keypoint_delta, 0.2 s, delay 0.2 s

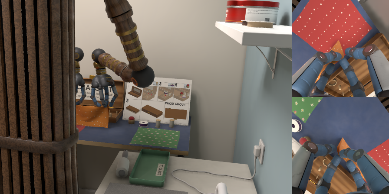R -210 524 1796, 14 99 -1, -98 15 16, 48, tips 0 -30 179, 10 0 178, 0 37 179, -10 0 178. L -417 525 1830, -13 99 5, -98 -13 15, 47, tips 0 30 179, 10 0 178, 0 -37 179, -9 0 178. Base. Camera 673, 1 25 97, 100 -4 0

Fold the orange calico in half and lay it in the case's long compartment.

R431504537503500504494500506t500500500i495500498m500500500r504500498 L432504539494500499502502498t500500500i496500498m500500500r504500498 B500500500
